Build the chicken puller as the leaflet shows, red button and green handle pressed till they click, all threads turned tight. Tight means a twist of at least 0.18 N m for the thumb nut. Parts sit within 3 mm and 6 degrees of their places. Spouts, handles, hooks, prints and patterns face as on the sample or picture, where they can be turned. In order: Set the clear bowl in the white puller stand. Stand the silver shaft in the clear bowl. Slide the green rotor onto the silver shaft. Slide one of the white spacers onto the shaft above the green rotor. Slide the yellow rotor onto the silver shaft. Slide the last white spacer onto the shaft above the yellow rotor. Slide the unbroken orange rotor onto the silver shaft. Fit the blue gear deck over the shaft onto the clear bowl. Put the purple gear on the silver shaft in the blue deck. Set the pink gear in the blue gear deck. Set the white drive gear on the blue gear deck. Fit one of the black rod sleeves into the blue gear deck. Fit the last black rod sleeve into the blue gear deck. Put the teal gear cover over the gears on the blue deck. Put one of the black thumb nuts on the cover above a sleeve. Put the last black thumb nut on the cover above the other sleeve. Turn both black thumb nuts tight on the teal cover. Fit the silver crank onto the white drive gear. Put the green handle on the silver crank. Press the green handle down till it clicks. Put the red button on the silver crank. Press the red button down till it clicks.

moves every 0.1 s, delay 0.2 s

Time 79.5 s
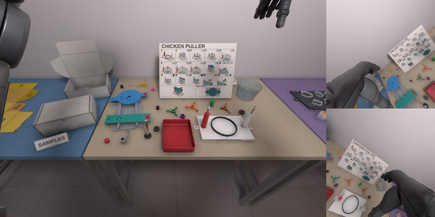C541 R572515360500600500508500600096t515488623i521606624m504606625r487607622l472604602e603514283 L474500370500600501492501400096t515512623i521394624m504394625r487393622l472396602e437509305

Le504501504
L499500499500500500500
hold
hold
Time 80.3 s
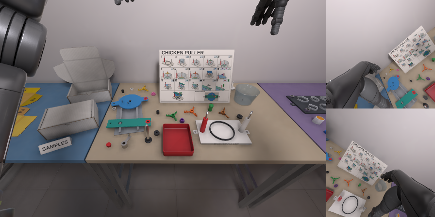C540 R572518361500600500508500600096t515488623i521606624m504606625r487607622l472604602e604516285 L474503372500600500492500400096t515512623i521394624m504394625r487393622l472396602e438513308

Ri502500500m502500500r502437467l506446496
Rm502500500r503449447l507439468
Rr502477457l505461455
Rl501489465
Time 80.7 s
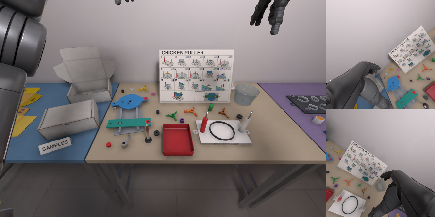C540 R572518362500600500508500600096t515488623i523605624m505606625r488550603l476563606e604516284 L474503372500600500492500400096t515512623i521394624m504394625r487393622l472396602e438513308

Rr500500496l500500486
Rr500500498l500502495
Rr500500498l500501497
Rr500500498 Li501500500r500511501l500502501
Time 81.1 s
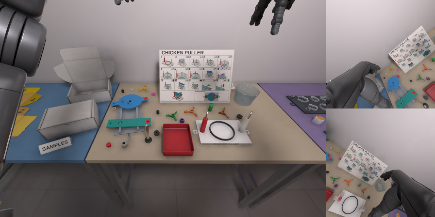C540 R572518361500600500508500600096t515488623i523606624m506606625r490540570l478539562e604516285 L474503372500600500492500400096t515512623i521394624m504394625r487393622l472396602e438513308

Rr500500498l501500498 Li502500500m501500500r500542494l502524507
Rr500500498 Li502500500m502500500r502563467l506554496
Lr503551448l507561468
Rr500501499 Ll505539455
Rr500501499 Ll501511465
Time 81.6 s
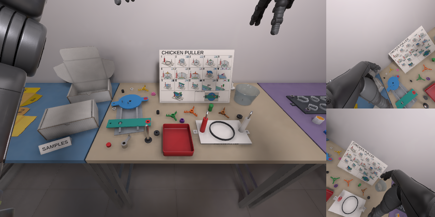C540 R572518361500600500508500600096t515488623i523606624m506606625r490540567l479539560e604516285 L474503372500600500492500400096t515512623i523395624m505394625r488450603l476437606e438513308

Ll500499484
Ri501498501 Li501502501r500499495l500499494
R501499501t500506501i500491501m500494500 L499502499t500494501i501509501m500506500l501500497
R505500505t500511501i500486501m500488500 L499507498t500489501i500514501m500512500
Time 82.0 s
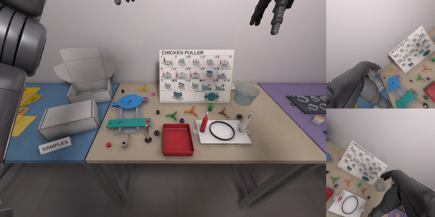C540 R572517361500600500508500600096t515488623i523606624m506606625r490540566l479539560e604516285 L474503372500600500492500400096t515512623i523394624m506394625r490461570l478461562e438513308

R512512513502502499500t500511501i500488500m500488500 L497522497500499500500t500489501i500512500m500512500
R520528521504504499500t500512500i500490500m500488500 L496541496501497500500t500488500i500510500m500512500e469532510
R526541526506506499500t500513500i500489500m500488500 L495555494501496500500t500487500i500511500m500512500e455534504
R527545527508507499500t500512500i500489500m500488500 L494559492501496500500t500487500i500512500m500512500e453526497
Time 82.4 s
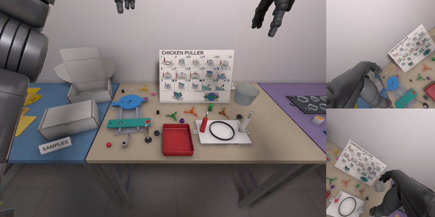C540 R577523367501600503511497599076t515501624i523590626m506593625r490540566l479539560e606520285 L474513371500600501494501400076t515499624i524410625m506407625r490460566l479461560e431521311

R528547526509507499500t500513500i500489500m500488500 L493561489501495499500t500487500i500511500m500512500e456526494
R527547525510508498500t500511500i500488500m500488500 L492561487501495499500t500489500i500512500m500512500e464531495
R527548525510509497500t500510500i500495500m500488500 L492561487501495500500t500490500i500505500m500512500e471536496
R526549526510509497500t500508500i500494500m500495500 L492561489501495500500t500492500i500506500m500505500e476536496
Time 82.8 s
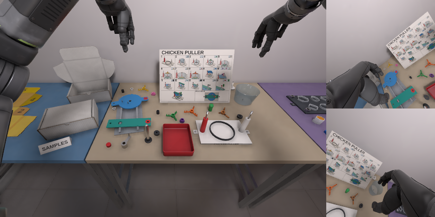C540 R588541378503599513519487597049t515514624i523577626m506579625r490540566l479539560e612529284 L472535368500600503500503400048t515485624i524423626m506421625r490460566l479461560e417530309

R526549527511509497500t500502500m500496500e505515500 L492559489501495500500t500498500m500504500e478533493
R525550526510509497500t500503500e503526503 L492557489501496500500t500497500e481529492
R526548525510509497500t500503499i500497499m500496499r500500499 L493546489501497500500t500493499i499505499m500506499r500500499l500499499
R525550526510508496500t501512497i500494498m500493498r500500497l500500498 L495531492t500498500i500500499m500501500
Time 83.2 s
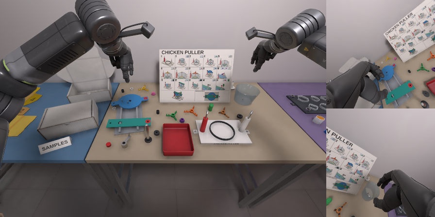C540 R599561390510596526531472591033t515522624i523570626m506571625r490540566l479539560e616538283 L469561363500600505508505400033t515477624i524430626m506430625r490460566l479461560e405543307

R525551526509508496500t500502500i500499500m500499500r500500499l500499500 L497517495i500499500
R525550525508508496500t500498501i500502501m500502501r500500501l500500501 L498505498
R523549524507507496500 L499500499l500500501
R521547521506505496500
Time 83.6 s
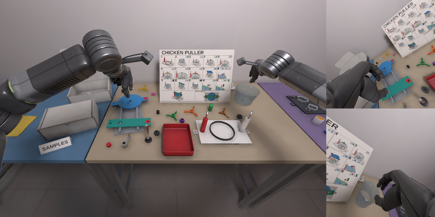C540 R610583402518591536540460582023t515529623i523566625m506566625r490540565l479539559e614551287 L467573361500600506510506401028t515475624i524431625m506432625r490460566l479460559e400552304

R515538515505504498500
R508523508503502499500
R502511502
R500505499
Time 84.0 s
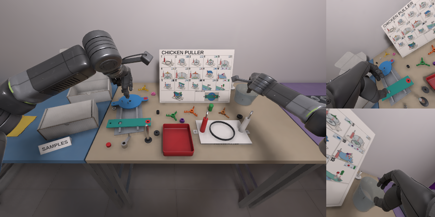C540 R618602410524588541544452576029t515525624i523569626m506569625r490540566l479539560e607561292 L467574361499600505509505401029t515475624i524431625m506431625r490460566l479460560e400552304

R500501499
hold
hold
hold
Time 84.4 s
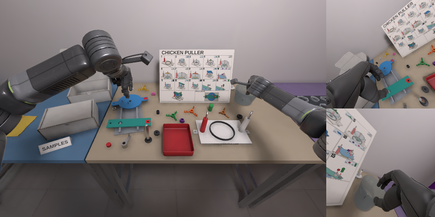C540 R619604411524588542543452576029t515525624i523569626m506569625r490540566l479539560e605564293 L467573361499600505509505401029t515475624i524431625m506431625r490460566l479460560e400552304

hold
hold
hold
R499497498 L499498498
R499496497
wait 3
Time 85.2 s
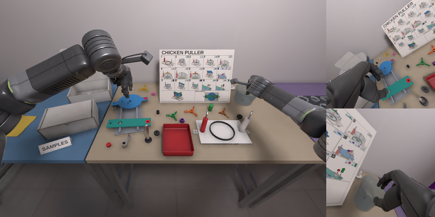C540 R618604410524588542543452576029t515525624i523569626m506569625r490540566l479539560e606563293 L467573361499600505509505401029t515475624i524431625m506431625r490460566l479460560e400552304

R500507500500501500500
R500515500
R500519499
R499518499
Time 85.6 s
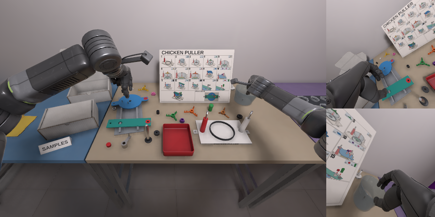C540 R619605411524588542544452576029t515525624i523569626m506569625r490540566l479539560e605564293 L467573361499600505509505401029t515475624i524431625m506431625r490460566l479460560e400552304

R499515499 L500499498
R500511499
R500506499
R499503498
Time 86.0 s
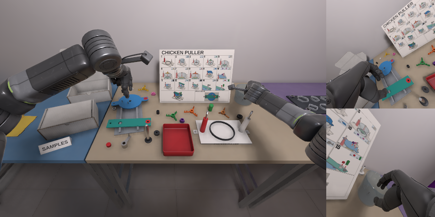C540 R619613411524588542544452576029t515525624i523569626m506569625r490540566l479539560e603568294 L467573361499600505509505401029t515475624i524431625m506431625r490460566l479460560e400552304

R499501498
hold
hold
Rt500503500i500496500m500497500
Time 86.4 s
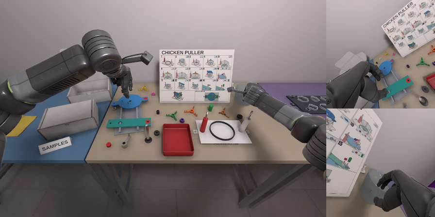C540 R619615411524588542544452576029t515525624i523569626m506569625r490540566l479539560e603569294 L467573360499600505509505401029t515475624i524431625m506431625r490460566l479460560e400552304

Rt500505500i500494500m500495500
Rt500505500i500494500m500495500
R499499499t500505500i500494500m500495500
Rt500504500i500494500m500495500
Rt500504500i500494500m500495500
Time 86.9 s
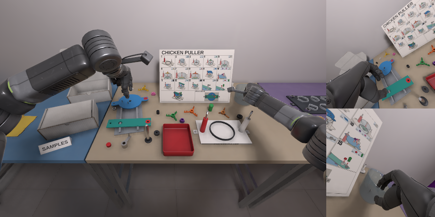C540 R619615410524588542544452576020t515529624i523564626m506564625r490540566l479539560e603569294 L467573360499600505509505401029t515475624i524431625m506431625r490460566l479460560e400552304

Rt500504500i500494500m500495500
Rt500504500i500493500m500495500
Rt500504500i500494499m500494500
Rt499505500i500495499m500494500
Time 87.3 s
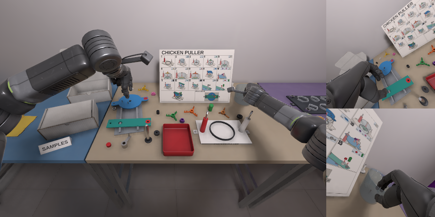C540 R619615411524588542544452576009t515534624i524557626m506559626r490540566l479539560e602569294 L467573360499600505509505401029t515475624i524431625m506431625r490460566l479460560e400552304

Rt500501499m500499499
Rt501513495i498492497m500495496r500500498l500500498
Rt503525488i496486494m499490493r500500497
Rt504533483i495483492m499486492l501500497
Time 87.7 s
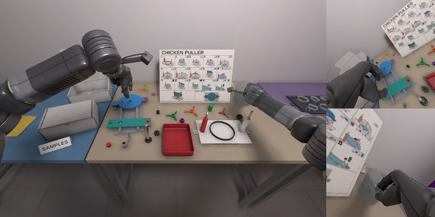C540 R619615411524588542544452576001t515537625i524552626m506553626r490540566l479539560e602569294 L467573360499600505509505401029t515475624i524431625m506431625r490460566l479460560e400552304

Ri495483492r500500497
R499496499m500486492r500500497l501501497
R499488498i495482491r500500497
R499476496r500500497l500500498
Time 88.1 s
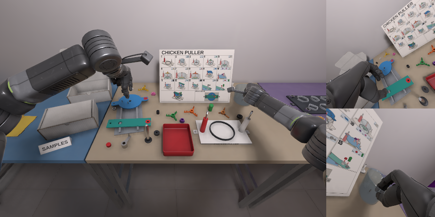C540 R619616410524588541544452576000t515539623i524551626m504552624r490540563l479539557e602569294 L467573360499600505509505401029t515475624i524431625m506431625r490460566l479460560e400552304

R499460491r500500497l500500498
R497448484501499500500
R494443475501498500500r500501497l500501498
R491443467500498500500
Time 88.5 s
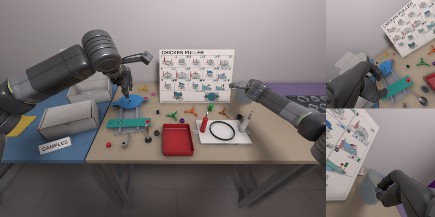C540 R618607409524588541544452576000t514539623i524551625m504552624r490540560l479540554e606565292 L467573360499600505509505401029t515475624i524431625m506431625r490460566l479460560e400552304

R489447462500498500500
R487450460500498500500r500501499l500501499
R484453457500498500500
R482454454500497500500
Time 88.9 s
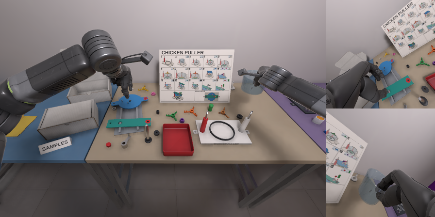C540 R615584397523587543542451577000t514539623i524551625m504552624r490541557l478541552e619555282 L467573360499600505509505401029t515475624i524431625m506431625r490460566l479460560e400552304

R481457453500497500500r499501499
R479459452500497500500
R477461452
R474463451500498500500
